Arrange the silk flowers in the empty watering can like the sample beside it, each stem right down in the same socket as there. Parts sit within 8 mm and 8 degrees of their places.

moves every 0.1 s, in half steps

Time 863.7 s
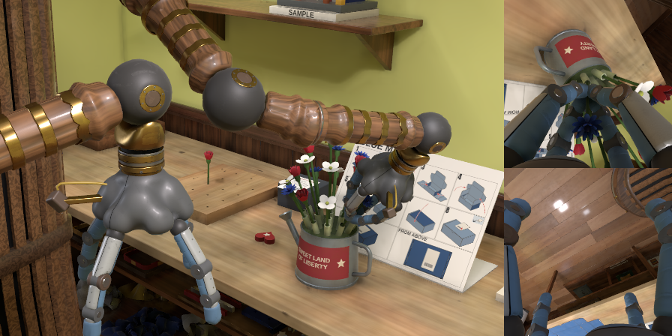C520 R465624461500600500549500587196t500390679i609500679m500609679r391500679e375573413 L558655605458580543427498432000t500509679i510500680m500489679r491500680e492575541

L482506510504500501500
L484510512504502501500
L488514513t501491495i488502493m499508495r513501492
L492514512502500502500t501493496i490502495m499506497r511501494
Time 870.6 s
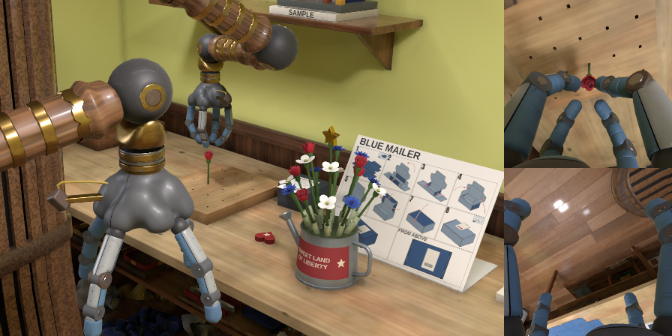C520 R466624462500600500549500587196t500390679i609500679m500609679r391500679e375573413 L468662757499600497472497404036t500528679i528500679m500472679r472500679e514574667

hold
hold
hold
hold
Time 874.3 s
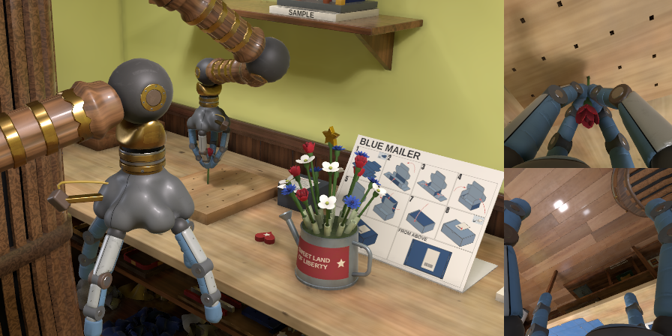C520 R466624462500600500549500587196t500390679i609500679m500609679r391500679e375573413 L468678755500600498472498404000t500509679i509500680m500490680r489500679e509581665

L498454500e516480499
L496458501e515480501
L498474500
hold
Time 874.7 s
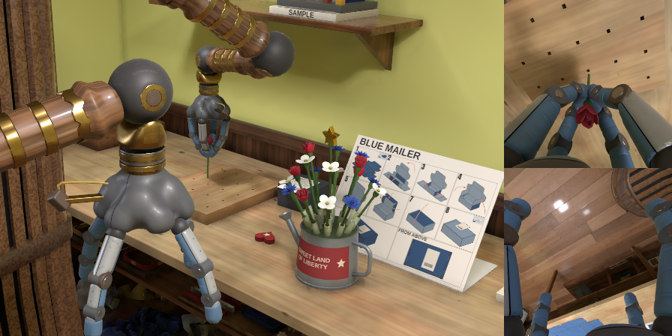C520 R466624462500600500549500587196t500390679i609500679m500609679r391500679e375572413 L468670755500600498472498404000t500509679i509500680m500490680r489500679e512578665

hold
hold
L499476494500498502500
L503452487501496504500
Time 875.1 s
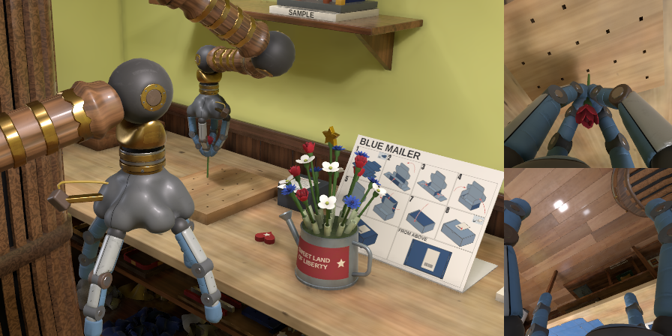C520 R466624462500600500549500587196t500390679i609500679m500609679r391500679e375572413 L468668755499600498473498404000t500509679i509500680m500490680r489500679e512577665

L514436468499496504500t500492496m499512493r510500494
L524432448499496504500i489500494m499514493r511500494e546474447
L532434432501494504500i491500495m499512494r510500495e552472429
L535438423499494506500t500492495i489500494m500513493r511499494e550476418
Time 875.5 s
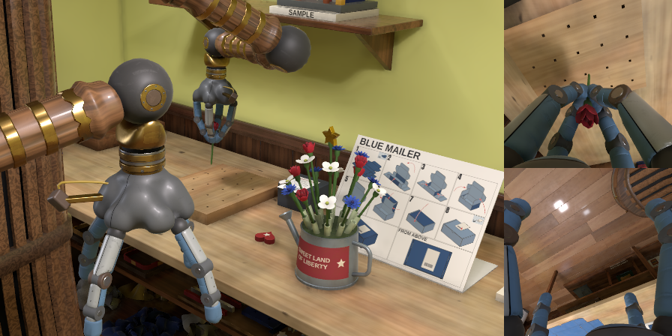C520 R466624462500600500549500587196t500390679i609500679m500609679r391500679e375573413 L473654745496600499476498403000t500509680i509500680m499490680r489500679e522572653

L538442418499496506500t500491494i488500493m500515491r513499492e544478411
L537446416499496504500t500490494e539476408
L539448416499496504500e535474406
L539452414499496504500e530474403
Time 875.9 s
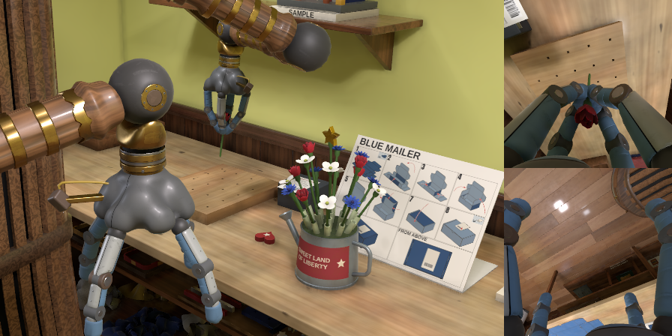C520 R466624462500600500549500587196t500390679i609500679m500609679r391500679e375573413 L482642727492600500480498402000t500509679i509500680m500490680r489500679e530567633

L541454413499494504500
L543454413499494504500
L542456411499496506500
L542456411499496506500e507466392
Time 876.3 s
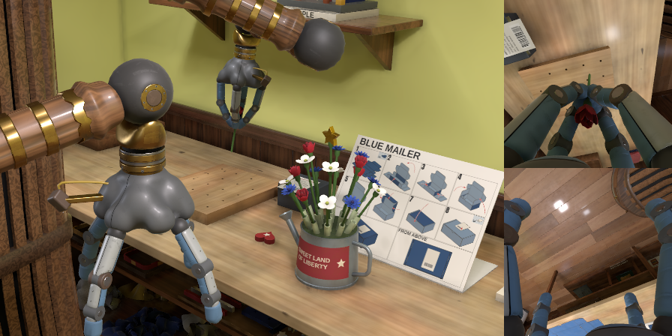C520 R466624462500600500549500587196t500390679i609500679m500609679r391500679e375573413 L491632708489599501483499401000t500509679i509500680m500490680r489500679e534562610

L542458411499496504500e502462397
L543460413499496504500e496464395
L543460413499496504500e489466392
L545460413499496504500e483462393
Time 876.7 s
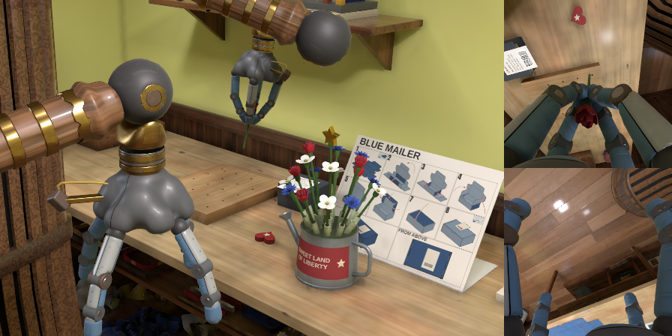C520 R466624461500600500549500587196t500390679i609500679m500609679r391500679e375572413 L501623688486599501486499401000t500509679i509500680m500490680r489500679e533554587

L545462413499496504500e478462396
L545462413501496504500e469464396
L545464413501496504500e464464397
L545464413501494504500
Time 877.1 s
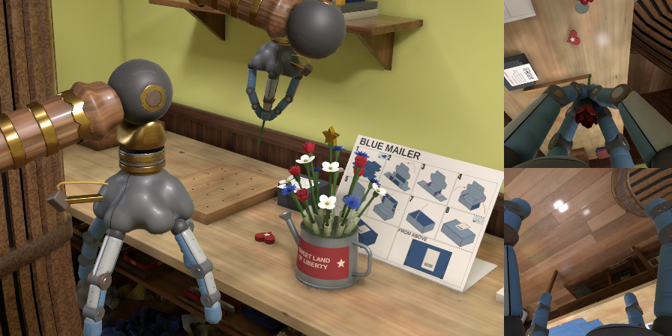C520 R466624461500600500549500587196t500390679i609500679m500609679r391500679e375573413 L511615668483598502489500401000t500509679i509500680m500490680r489500679e527547564

L547466414501494504500
L549466416501496504500
L549468416501496504500
L549470414501496504500
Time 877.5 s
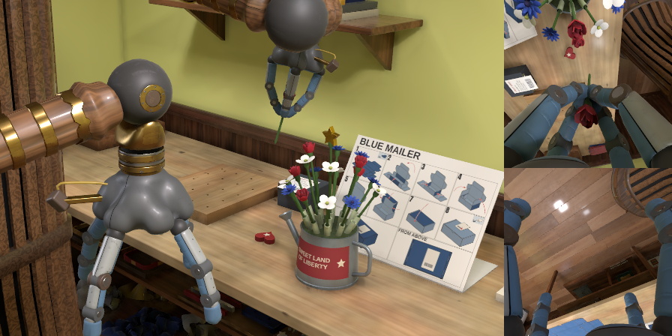C520 R465624461500600500549500587196t500390679i609500679m500609679r391500679e375573413 L522608649479598503493502400000t500509679i509500680m500490680r489500679e516540546

L553470415501496504500e454466440
L556472416501496504500
L556478418501496504500
L558482418503496503500
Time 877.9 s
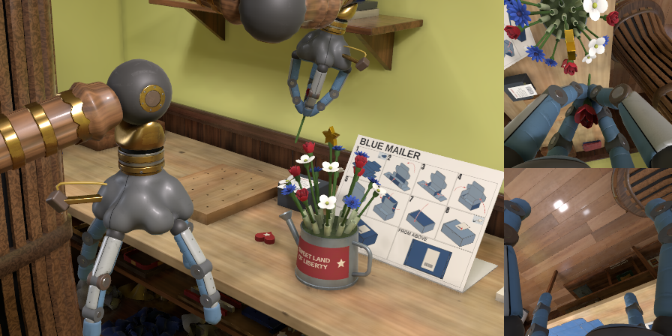C520 R465624461500600500549500587196t500390679i609500679m500609679r391500679e375572413 L534602630476597504496504400000t500509679i509500680m500490680r489500679e506535533

L565488421504496501500t499491495m499515491r513500493e467484468
L567496424504496501500
L571510429504496501500
L575522439506496501500
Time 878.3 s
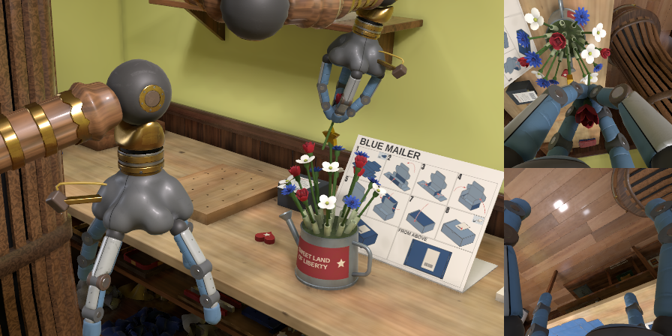C520 R465624461500600500549500587196t500390679i609500679m500609679r391500679e375573413 L549601612474596508499508400000t500509679i509500680m499490680r489500679e500534528

L571536452506498501500e503514505
L566550463508498500500
L558568477510498500500
L551584491510498500500
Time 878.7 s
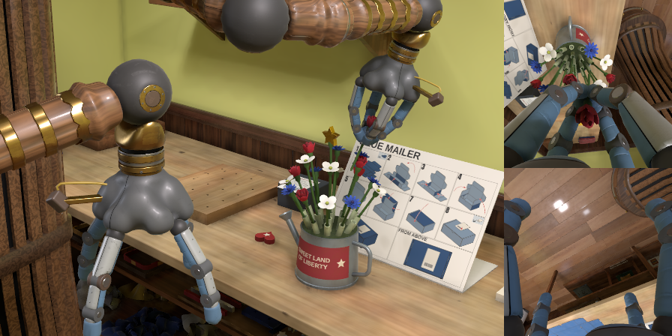C520 R465624461500600500549500587196t500390679i609500679m500609679r391500679e375573413 L564611603472595515501516401000t500509679i509500680m499490680r489500679e500540530

L538594504510498498500e509552525
L524598515512500497500e505558525
L507594523510500498500e496560521
L495586526509500496500e492556518
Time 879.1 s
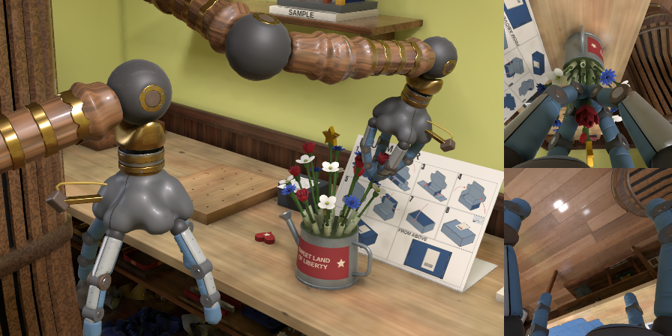C520 R465624461500600500549500587196t500390679i609500679m500609679r391500679e375573413 L570632604471593523502525403000t500509679i509500680m499490680r489500679e501552535

L489568525507502496500
L488548519505502497500
L490524512t499490495i489500494
hold
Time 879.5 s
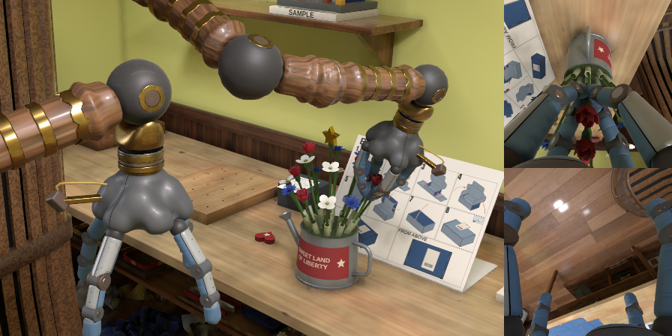C520 R465624461500600500549500587196t500390679i609500679m500609679r391500679e375572413 L568643608473592528501529404000t500509679i509500680m499490680r489500679e499560537

L498500502500500500500
hold
hold
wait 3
L501500504t499490494r514500492
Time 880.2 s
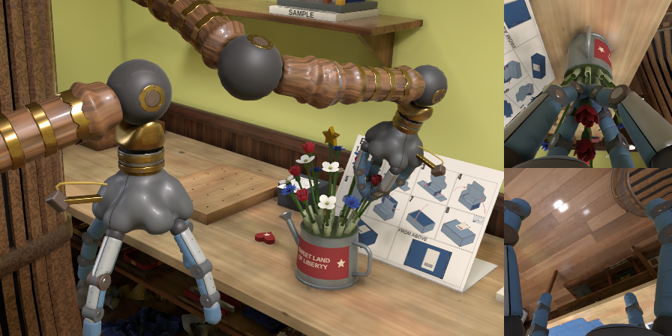C520 R465624461500600500549500587196t500390679i609500679m500609679r391500679e375572413 L568643608473592528501529404000t500509680i509500680m499490680r489500679e499560537

hold
hold
hold
L501502504503500505500
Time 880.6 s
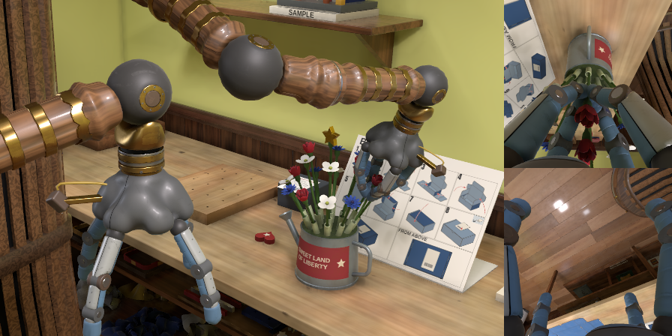C520 R465624461500600500549500587196t500390679i609500679m500609679r391500679e375572413 L568643608472592528501530405000t500509679i510500680m499490680r489500679e499560537

L501504506508500509500
L501506506
L497508507500500502500t499490494i490499494r513500492
L493510508t499490494
